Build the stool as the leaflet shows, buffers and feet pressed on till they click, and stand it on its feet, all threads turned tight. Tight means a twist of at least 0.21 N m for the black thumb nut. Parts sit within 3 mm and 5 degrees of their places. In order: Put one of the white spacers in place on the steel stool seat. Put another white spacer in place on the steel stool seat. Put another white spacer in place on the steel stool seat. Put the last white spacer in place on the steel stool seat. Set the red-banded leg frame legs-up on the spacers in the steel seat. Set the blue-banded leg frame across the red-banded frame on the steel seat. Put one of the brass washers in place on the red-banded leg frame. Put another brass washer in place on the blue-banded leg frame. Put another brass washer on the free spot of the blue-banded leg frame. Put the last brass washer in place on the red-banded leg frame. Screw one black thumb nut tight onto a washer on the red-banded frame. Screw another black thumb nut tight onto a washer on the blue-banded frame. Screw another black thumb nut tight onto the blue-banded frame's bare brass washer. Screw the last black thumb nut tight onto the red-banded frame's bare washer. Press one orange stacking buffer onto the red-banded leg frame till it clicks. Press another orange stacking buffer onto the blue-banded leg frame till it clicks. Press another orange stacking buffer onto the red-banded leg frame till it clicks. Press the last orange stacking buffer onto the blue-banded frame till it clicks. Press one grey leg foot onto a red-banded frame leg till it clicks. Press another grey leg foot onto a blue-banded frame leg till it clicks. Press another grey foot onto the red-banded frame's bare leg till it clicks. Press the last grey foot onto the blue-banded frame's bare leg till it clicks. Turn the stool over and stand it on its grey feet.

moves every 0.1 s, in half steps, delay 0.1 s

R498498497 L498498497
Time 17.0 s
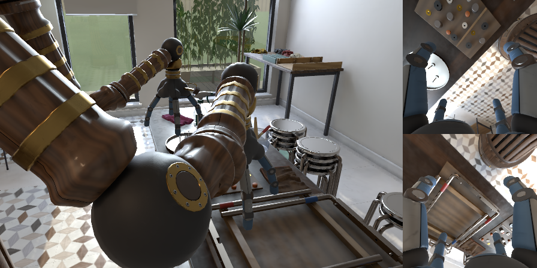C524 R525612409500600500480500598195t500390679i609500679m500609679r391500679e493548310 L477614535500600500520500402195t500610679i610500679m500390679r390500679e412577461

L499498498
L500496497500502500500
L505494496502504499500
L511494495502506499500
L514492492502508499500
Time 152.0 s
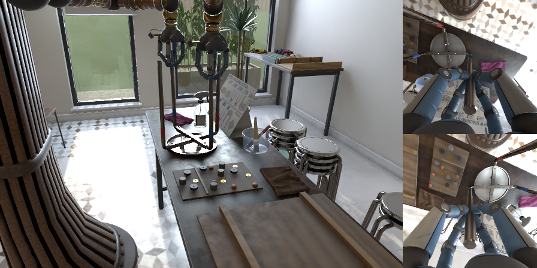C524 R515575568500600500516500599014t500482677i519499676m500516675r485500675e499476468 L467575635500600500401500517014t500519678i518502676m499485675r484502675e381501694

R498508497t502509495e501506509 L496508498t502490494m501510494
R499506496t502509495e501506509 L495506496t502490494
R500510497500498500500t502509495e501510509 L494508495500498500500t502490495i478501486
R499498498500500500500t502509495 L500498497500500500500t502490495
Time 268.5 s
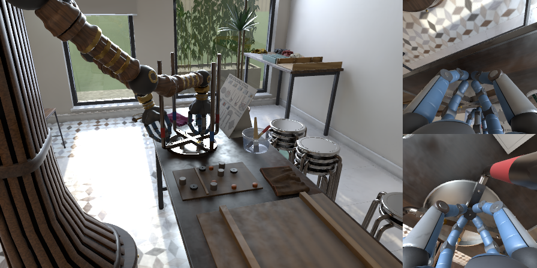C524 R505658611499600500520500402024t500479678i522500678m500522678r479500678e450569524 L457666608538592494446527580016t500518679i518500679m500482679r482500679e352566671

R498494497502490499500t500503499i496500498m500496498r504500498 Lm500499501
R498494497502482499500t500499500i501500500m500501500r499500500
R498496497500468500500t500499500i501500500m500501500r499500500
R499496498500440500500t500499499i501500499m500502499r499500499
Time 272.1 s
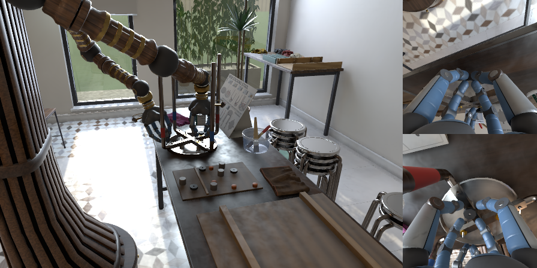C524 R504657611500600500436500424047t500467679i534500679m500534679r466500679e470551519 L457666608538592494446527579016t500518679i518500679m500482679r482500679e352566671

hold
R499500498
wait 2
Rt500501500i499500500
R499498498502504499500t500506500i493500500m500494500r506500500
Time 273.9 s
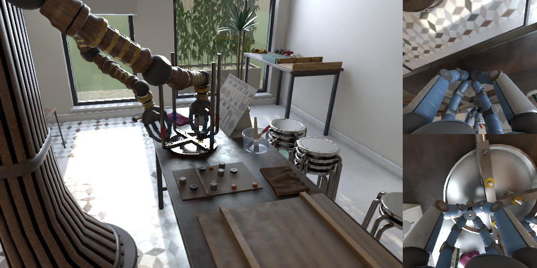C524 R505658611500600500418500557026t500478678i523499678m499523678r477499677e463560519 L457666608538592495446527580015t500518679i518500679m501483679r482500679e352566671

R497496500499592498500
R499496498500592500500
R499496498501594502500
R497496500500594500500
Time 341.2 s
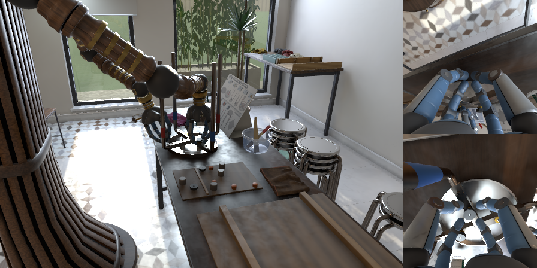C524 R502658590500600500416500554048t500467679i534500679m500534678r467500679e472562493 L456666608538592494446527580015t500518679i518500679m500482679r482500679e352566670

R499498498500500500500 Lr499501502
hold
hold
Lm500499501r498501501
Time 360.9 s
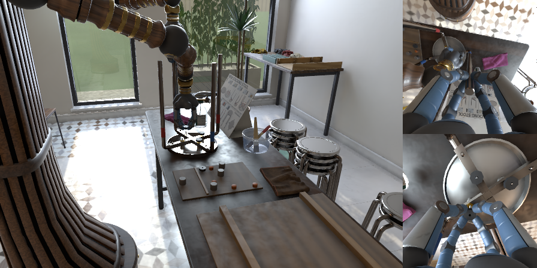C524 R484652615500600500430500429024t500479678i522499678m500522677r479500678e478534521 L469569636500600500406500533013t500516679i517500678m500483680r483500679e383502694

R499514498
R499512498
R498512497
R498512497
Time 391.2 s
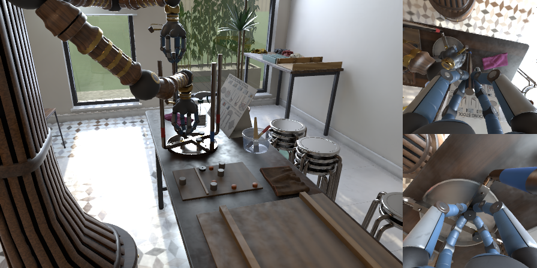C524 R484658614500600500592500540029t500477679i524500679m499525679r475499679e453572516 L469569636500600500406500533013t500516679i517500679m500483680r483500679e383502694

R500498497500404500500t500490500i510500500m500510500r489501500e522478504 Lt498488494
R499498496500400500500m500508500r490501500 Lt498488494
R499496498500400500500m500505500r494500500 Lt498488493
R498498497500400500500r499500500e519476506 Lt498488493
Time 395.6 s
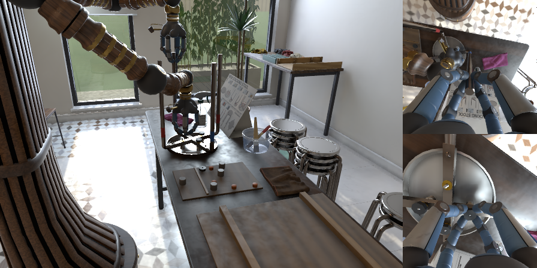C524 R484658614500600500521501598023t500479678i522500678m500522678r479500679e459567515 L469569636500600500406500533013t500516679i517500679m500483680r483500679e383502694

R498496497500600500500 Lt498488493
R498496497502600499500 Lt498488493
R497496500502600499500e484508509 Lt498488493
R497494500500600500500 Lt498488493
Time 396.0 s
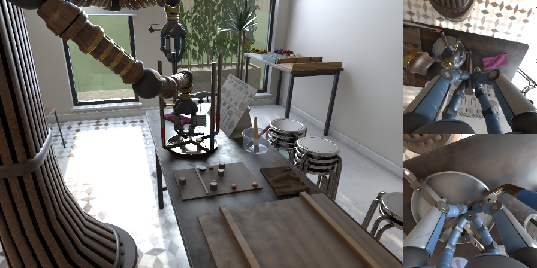C524 R484658614500600500578500563023t500479678i522501678m500522678r479500678e455570515 L469569636500600500406500533014t500516679i517500679m500483680r483500679e383502694

R499496498500576500500 Lt498488493
R499496498502534499500 Lt498488494i487499493
R499494498502508499500 Lt498488494
Lt498488493
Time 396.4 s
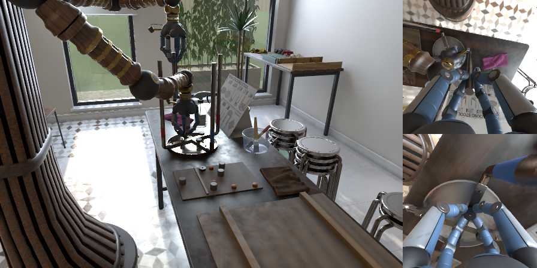C524 R484658614500600500597500523023t500479678i522501678m500522678r479500679e452572516 L469569636500600500406500533014t500516679i517500679m500483680r483500679e383502694

Lt498488493
Lt498488493
Rt500516491i476499486m500478488r524499486 Lt498488493
R499496498500496500500t500506497i492500496m500492496r509500496 Lt498488493
R499496498500490500500t500499500i501500500m500501500r499500500 Lt498488493
R498496497500480500500t500499500i501500500 Lt498488493
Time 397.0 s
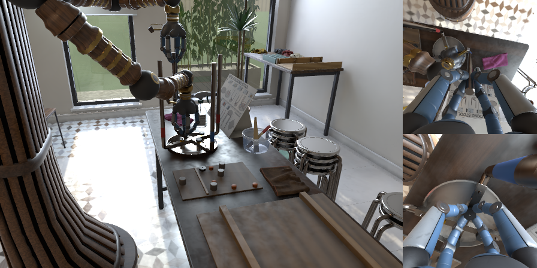C524 R484658614500600500597500525025t500478679i522501679m499522678r478500679e452572516 L469569636500600500406500533013t500516679i517500679m500483680r483500679e383502694

R498496497500468500500t500499499i502500499m501501499r499501499 Lt498488493
R498498497500440500500t500498499i502500499m501502499r499501499 Lt498488493
R499498498500414500500t500494500i506500500m501505500r494501500e521480502 Lt498488493
R499498498500402500500t500489500i509499500m501511500r489501499 Lt498488493
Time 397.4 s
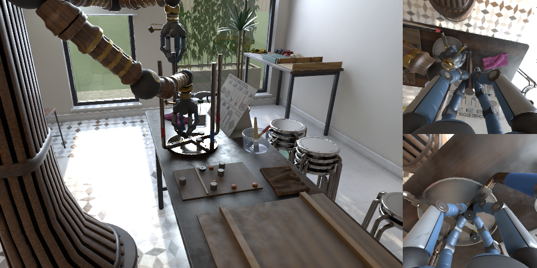C524 R484658614500600500586500551029t500476678i524501678m499525678r475499679e454571516 L469569636500600500406500533013t500516679i517500679m500483680r483500679e383502694

R500498497500400500500t500492501i508499501m501510501r490501500 Lt498488494
R498498497501400502500m500505501r495500500 Lt498488494
R499498496501400502500e520476503 Lt498488493
R499496496500400500500 Lt498488493
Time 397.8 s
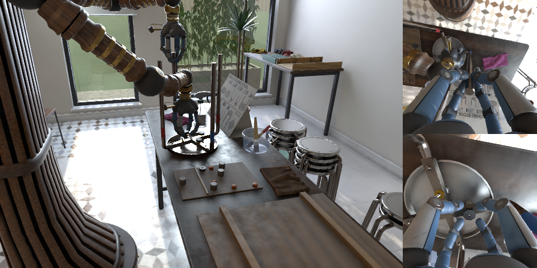C524 R484658615500600500517500599049t500466679i533500679m500535679r465500679e460566515 L469569636500600500406500533014t500516679i517500679m500483680r483500679e383502694

R498496497500400500500m500499500r501500500 Lt498488493
R498498497500402500500 Lt498488493
R499498498500406500500e516478508 Lt498488493
R499498498500406500500 Lt498488493
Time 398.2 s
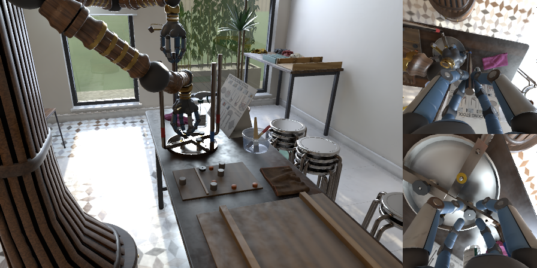C524 R484658614500600500451500587048t500466679i533500679m500534679r466500679e462564515 L469569636500600500406500533013t500516679i517500679m500483680r483500679e383502694

R499496498500406500500 Lt498488493
R498496497501406502500 Lt498488493
R498498497500404500500e513476511 Lt498488493
R498498497500404500500 Lt498488493
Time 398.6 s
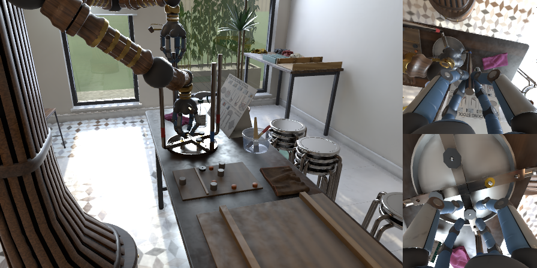C524 R484658614500600500405500532048t500466679i533500679m500534679r466500679e466560515 L469569636500600500406500533013t500516679i517500679m500483680r483500679e383502694

R500496497500406500500 Lt498488493
R498498497500406500500 Lt498488494
R499496498500406500500 Lt498488494
R498498497501406502500e509478513 Lt498488493
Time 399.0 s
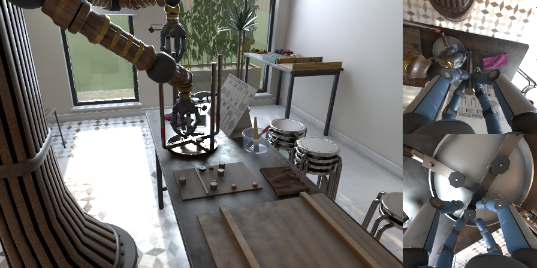C524 R484658614500600500409500460048t500466679i533500679m500534679r466500679e468556516 L469569636500600500406500533014t500516679i517500679m500483680r483500679e383502694

R498498497501404502500e513472515 Lt498488493
R500496497500424500500e514466517 Lt498488493
R500498497500462500500 Lt498488493
Lt498488493
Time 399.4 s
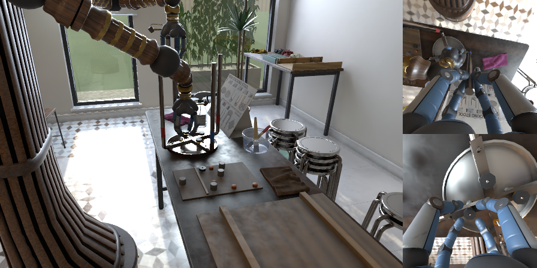C524 R484658614500600500454500411048t500466679i533500679m500534679r466500679e472550517 L469569636500600500406500533013t500516679i517500679m500483680r483500679e383502694

Lt498488493
Lt498488493
R498496497500502500500t500506500i495500500m500495500r504500500 Lt498488493
R498496497500506500500t500511500i489500500m500490500r510500500 Lt498488493
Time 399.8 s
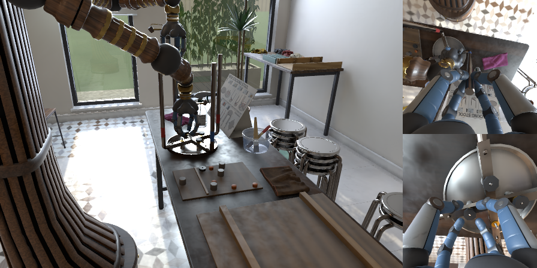C524 R484658614500600500458500409046t500467679i533500679m500533679r467500679e472549518 L469569636500600500406500533013t500516679i517500679m500483680r483500679e383502694

R499498498502514499500t500513500i487500500m500488500r511500500 Lt498488493
R499498498502524499500t500506500i494500500m500495500r510500500 Lt498488493
R498498497500540500500t500504500i495500500m500494500r505500500 Lt498488493
R498498497500566500500t500505497i493500496m500494497r504500497e492506506 Lt498488493
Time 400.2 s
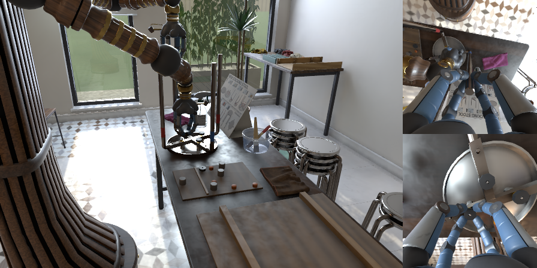C524 R484658615500600500445500416028t500477680i524500680m500525679r477501679e472550517 L469569636500600500406500533014t500516679i517500679m500483680r483500679e383502694

R498498497500586500500t500513493i481501490m499482491r515499491 Lt498488494
R498500497500594500500t500520488i472501482m499473483r525499484 Lt498488494
R498498497500598500500t500521488i471501482m500472482r526499484e486514505 Lt498488493
R496496498500598500500t500522487i469501480m500470481r528499482 Lt498488493
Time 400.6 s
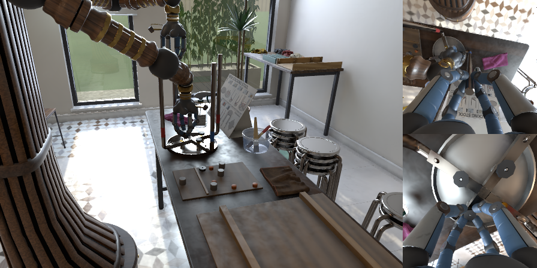C524 R484658614500600500405500468023t500479679i521500679m500522678r478500678e470553516 L469569636500600500406500533014t500516679i517500679m500483680r483500679e383502694

R496496498500596500500 Lt498488493
R496496498500596500500e488514504 Lt498488493
R496496498500596500500 Lt498488493
R497496500500596500500 Lt498488493
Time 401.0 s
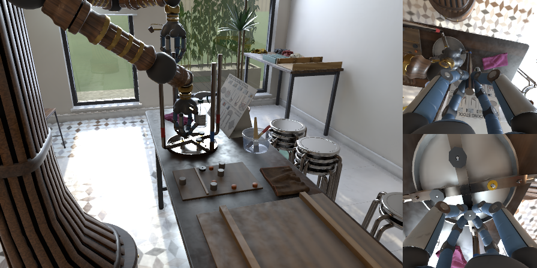C524 R484658614500600500413500550023t500479679i521500678m499522678r478500678e467557515 L469569636500600500406500533013t500516679i517500679m500483680r483500679e383502694

R497496500500596500500 Lt498488493
R497496500502598499500e485512506 Lt498488493
R497496500502598499500 Lt498488493
R497496500500596500500 Lt498488493
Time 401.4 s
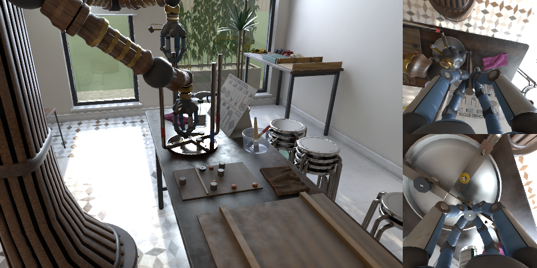C524 R484658614500600500462500593023t500479679i521500679m500522678r478500678e465560515 L469569636500600500406500533014t500516679i517500679m500483680r483500679e383502694

R497496500500596500500 Lt498488494
R499496498502596499500e487510507 Lt498488494
R499496498502596499500 Lt498488493
R499496498500598500500 Lt498488493
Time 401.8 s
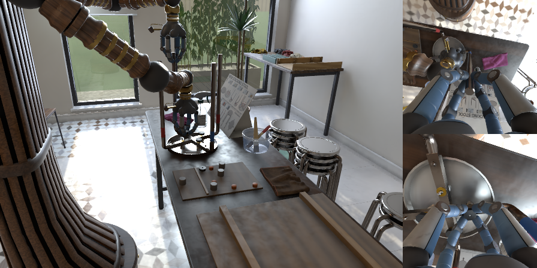C524 R484658614500600500535500594023t500479679i521499679m500522678r479501678e462564515 L469569636500600500406500533014t500516679i517500679m500483680r483500679e383502694

R499496498500592500500 Lt498488493
R499496498502580499500 Lt498488493
R497496500502570499500e492506506 Lt498488493
R499496498500566500500i469504480m498470480r527497483 Lt498488493
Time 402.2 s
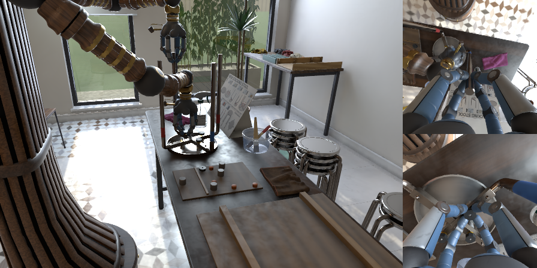C524 R484658614500600500585500552023t500479679i521498679m502522678r479502677e457568515 L469569636500600500406500533014t500516679i517500679m500483680r483500679e383502694

R499496498500554500500 Lt498487493i484500491m498520489r521500488
R499496498499530498500i469505480m496470480r527495483 Lt498485491i482500489m498522487r523500486
Lt498484491i480499488m497524486r524500485
R497494500502502499500i469507480m494470481r526493484 Lt498484491
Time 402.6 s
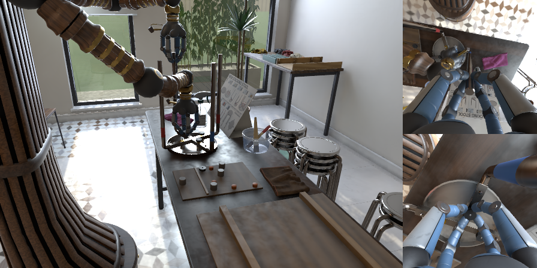C524 R484658614500600499597501523023t500479679i522497679m503522678r479503677e456569515 L469569636500600500406500533013t500516679i517500678m500483680r483500679e383502694

Lt498487493i485499492m498519490r519500489
R499496498 Lt498488493i486499492m498518490r518500490
R499496498500500500500t500514492i480504489m497481489r517496491 Lt498485492i482499490m498522488r522500487
R499496498500496500500t500502499i496500499m500497499r503500499 Lt498484491i480499488m498524486r524500485
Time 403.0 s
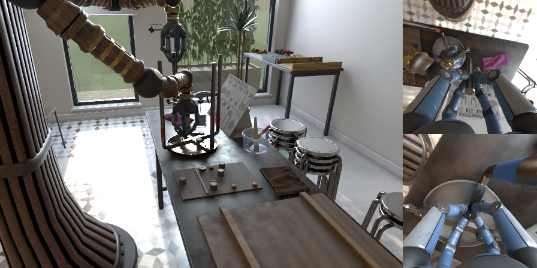C524 R484658614500600500597501524023t500479679i522498679m502522678r479502678e456569515 L469569636500600500406500533013t500516679i517500679m500483680r483500679e383502694

R499496498500490500500t500499500i501500500m501501500r500501500 Lt498484491
R499496498500480500500t500499500i501500500m501501500r499501500 Lt498484491
R498498497500460500500t500499499i502500499m501501499r499501499 Lt498484491
R498498497502430499500t500498499i502499499m501502499r498501499 Lt498484491
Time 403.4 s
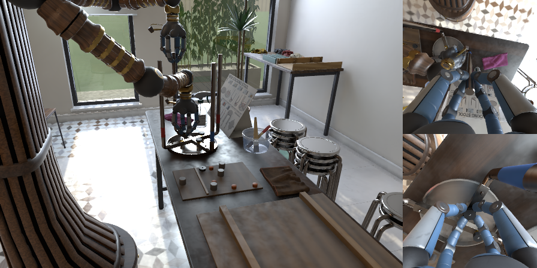C524 R484658614500600500593501536028t500477679i524498679m502524679r476502679e456569515 L469569636500600500406500533013t500516679i517500678m500483680r483500679e383502694

R499498498502408499500t500492500i507500500m500508500r493500500e521478505 Lt498487493i485499492m498519489r519500489
R499496498500402500500t500490500i509501500m499512500r488499500 Lt498488493i487499492m498517490r518500490
R500496497500402500500m498508500r489498500 Lt498488493
R499498496500402500500m498503500r496498500 Lt498488493
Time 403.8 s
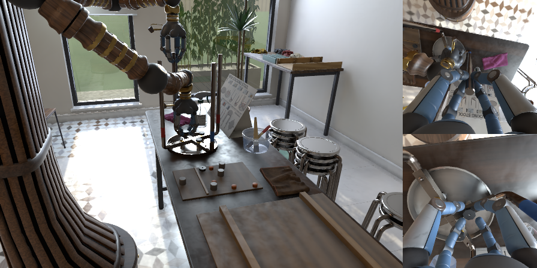C524 R484658615500600500548500588045t500468679i531499679m502533678r467501678e460565515 L469569636500600500406500533013t500516679i517500678m500483680r483500679e383502694

R498498497500404500500i502501500e517476510 Lt498488494i487499493
R498498497500406500500 Lt498488494
R500496497500406500500 Lt498488494
R498498497498404501500 Lt498488493
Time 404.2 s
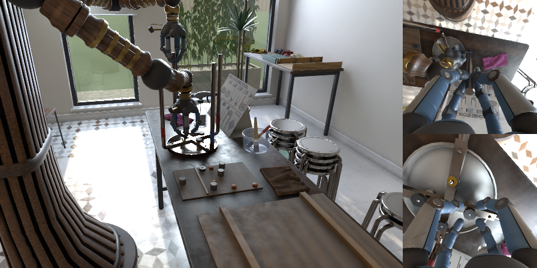C524 R484658614501600500476500597048t500466679i533500679m500534678r465500678e464562515 L469569636500600500406500533013t500516679i517500678m500483680r483500679e383502694

R498496497500404500500e514478512 Lt498488493
R498498497500406500500 Lt498488493
R500498497500406500500 Lt498488493
R499498498500406500500 Lt498488494
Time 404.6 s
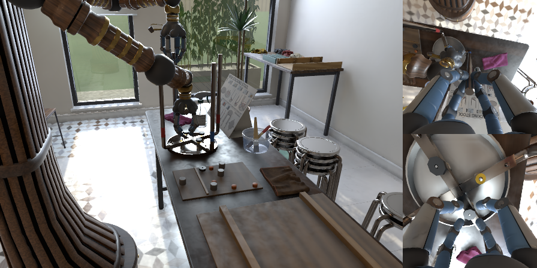C524 R484658614500600500412501547048t500466679i534500679m500534678r466500678e467557515 L469569636500600500406500533013t500516679i517500678m500483680r483500679e383502694

R498496497501406502500e511478512 Lt498488494
R498496497501406502500 Lt498488494
R500498497500404500500 Lt498488493
R499498498500404500500 Lt498488493
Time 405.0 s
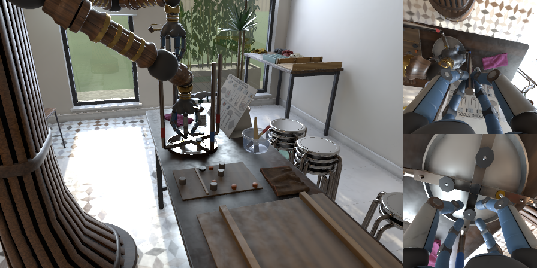C524 R484658614500600500403500475048t500466679i534500679m500534678r466500678e470553516 L469569636500600500406500533013t500516679i517500678m500483680r483500679e383502694

R498496497500406500500e507482513 Lt498488493i487500493
R498498497500406500500 Lt498488493
R499496498500406500500e511466519 Lt498488493
R498498497500428500500e514458522 Lt498488493
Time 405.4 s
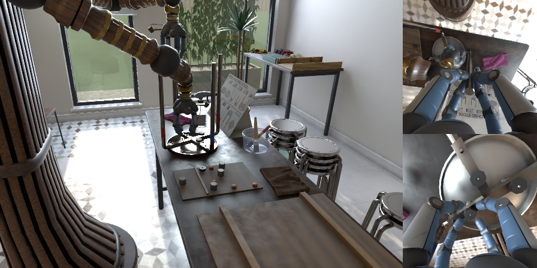C524 R484658614500600500438500422048t500466679i534500679m500534678r466500678e471550517 L469569636500600500406500533013t500516679i517500678m500483680r483500679e383502694

R500496497503466500500 Lt498488494
R499496498501492502500 Lt498488494
Lt498488494
R498498497 Lt498488493
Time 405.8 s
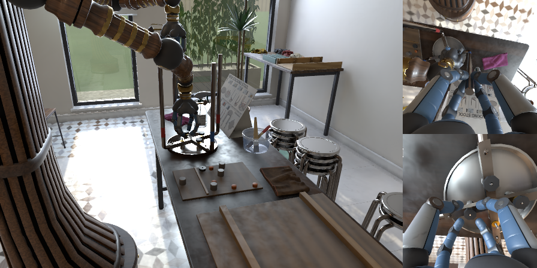C524 R484658615500600500458500409048t500466679i534500679m500534678r466500678e474545519 L469569636500600500406500533013t500516679i517500678m500483680r483500679e383502694

R498498497500502500500t500505500i495500500m500496500r504500500 Lt498488493
R498498497500506500500t500511500i489500500m500490500r510500500 Lt498488493
R498498497502514499500t500512500i488500500m500489500r510500500 Lt498488493
R498498497502524499500t500505500i495500500m500489500r511500500 Lt498488493
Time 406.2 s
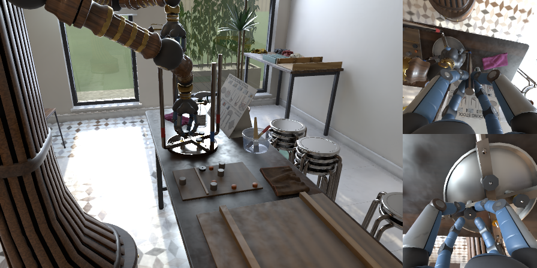C524 R484658614500600500453500412031t500476679i525500679m500527679r473500679e474545519 L469569636500600500406500533013t500516679i517500678m500483680r483500679e383502694

R499498498500540500500t500504500i495500500m500495500r504500500e494502509 Lt498488493
R499498498500560500500t500499500i499501499m499500500r504500500 Lt498488493
R499498498500574500500t500508496i487501494m498489494r510499495 Lt498488493
R498500497500578500500t500517491i476502486m497475486r522499487e489510505 Lt498488494
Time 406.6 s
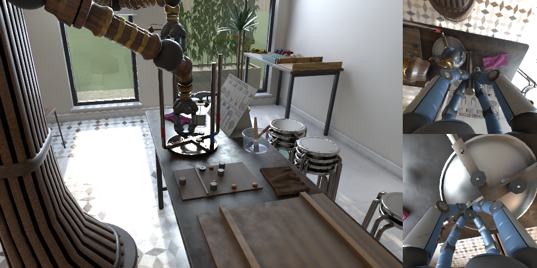C524 R484658615500600500421500439028t500477679i524498680m501524679r477501679e473547518 L469569636500600500406500533013t500516679i517500678m500483680r483500679e383502694

R498498497500576500500t500523487i467503479m499467479r530499480 Lt498488494
R496496498500576500500i469506480m498469480r529497481 Lt498488493i487499493
R498496497500578500500t500518489i472509483m495473483r524494485 Lt498488493
R498496497500578500500t500520488i470512481m491471481r526490483e492508503 Lt498488493
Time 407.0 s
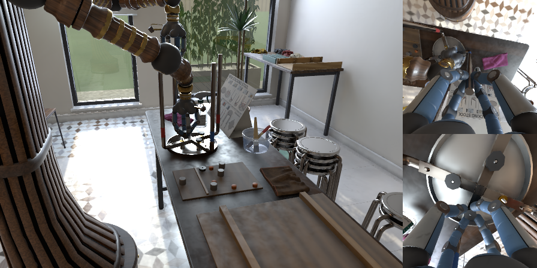C524 R484658615500600500401500487022t500479678i521492678m507521678r481506677e472548518 L469569636500600500406500533013t500516679i517500678m500483680r483500679e383502694

R496494495500566500500i471515482m487471482r525487484 Lt498488493
R495494496500546500500i471517482r525485484 Lt498488493
R498498497500490500500i471518481m485471481r525484483 Lt498488493
Rt501520488i471519481r525483483 Lt498488493
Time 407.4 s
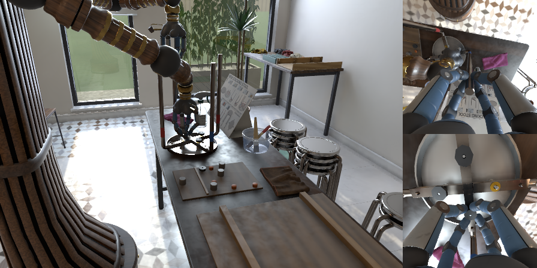C524 R484659614500600500403500524022t500479678i521492678m508521678r481507677e471550517 L469569636500600500406500533013t500516679i517500678m500483680r483500679e383502694

Lt498488493
Rt501520488m488471481r527484482 Lt498488493
Lt498488493
Rt501516491i477507486m495477486r523492486 Lt498488493
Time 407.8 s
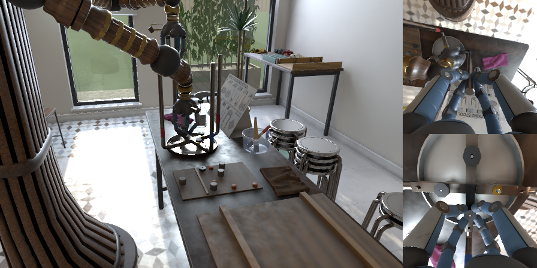C524 R484659614500600500401500514023t500479678i521497678m504521678r479503677e471550517 L469569636500600500406500533013t500516679i517500678m500483680r483500679e383502694

R500496500t500505497i492504496m497492496r508497496 Lt498487493i486499492m498519490r519501489
Rt500499500i500499500m500501500r500501500 Lt498486492i485499491m498520489r520501488
Rt500499500i501500500r499501500 Lt498486492
R499498498t500498500i501500500m499501500r498500500 Lt498486492i484499491m498521488r521501487
Ri501501499m499501499r498500499 Lt498486492
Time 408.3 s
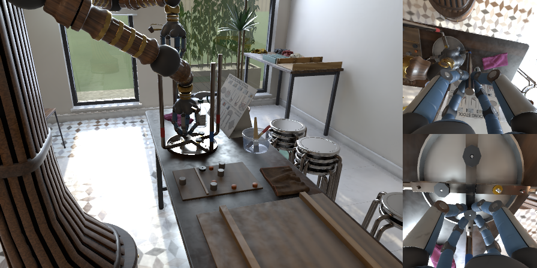C524 R484658614500600500401500515027t500477679i524496679m505524678r477504678e471550517 L469569636500600500406500533013t500516679i517500678m500483680r483500679e383502694

Rt500494500i505501500m498505500r494499500 Lt498488493i487499493m498518490r518501489
Rt500493500i508503500m496509500r493498501 Lt498488493
Rt500494500i508503500m496507500r494497501 Lt498488493
Rt500499500i502502500m498502501r498497501 Lt498488493r518501490
